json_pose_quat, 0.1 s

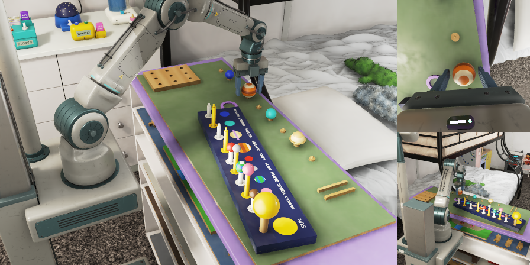R 662 143 38, -1 1 -100, 98 -20 -1, 68. Base. Camera -49 -999 754, 34 76 -56, 91 -42 -1
{"arm": {"position": [0.662, 0.143, 0.038], "rotation": [0.004, -0.776, -0.631, 0.001], "gripper": 0.068}, "base": [0.000, 0.000, 0.000]}

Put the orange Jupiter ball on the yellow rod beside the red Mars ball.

{"arm": {"gripper": 0.028}}
